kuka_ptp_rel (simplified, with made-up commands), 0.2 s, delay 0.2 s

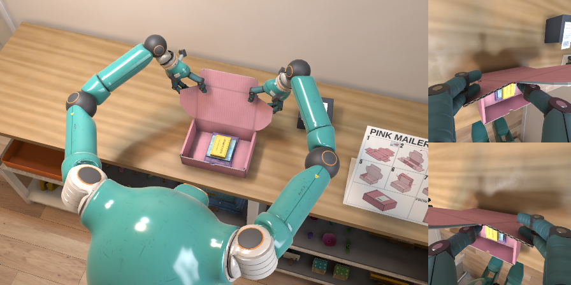R joints 89 38 -53 59 98 -84 117, 606 -64 194, 0 47 -88, 17 -87 -46, 54, tips 0 -35 145, 12 34 147, -12 37 147. L joints 75 54 -41 80 94 -84 131, 579 169 194, 12 -46 -88, 2 -88 47, 54, tips 0 35 146, 12 -35 147, -12 -38 146. Torso joints 468. Base. Camera -322 -329 1459, 48 23 -84, 38 -92 -4

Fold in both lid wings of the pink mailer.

R: PTP_REL {A1 0.46, A2 -1.08, A3 -0.18, A4 0.90, A5 -0.21, A6 0.69, A7 9.33}
R: GRIP(52.1)
R: SET_middle({middle_x 0.0, middle_y 1.7, middle_z -0.8})
L: PTP_REL {A1 1.14, A2 -1.64, A3 -0.65, A4 0.02, A5 -0.50, A6 0.12, A7 9.07}
L: GRIP(52.2)
L: SET_thumb({thumb_x 0.0, thumb_y -0.4, thumb_z -1.1})
L: SET_middle({middle_x 0.0, middle_y -1.1, middle_z -0.9})
